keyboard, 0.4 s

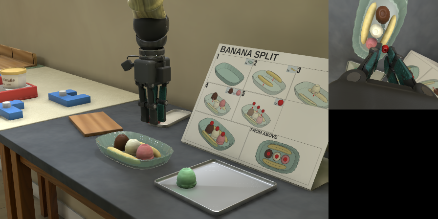R -32 355 1166, 0 100 0, 66 0 75, 18. Base. Camera 467, 0 28 96, 100 1 0

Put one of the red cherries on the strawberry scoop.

> a9 f12 s40 x3
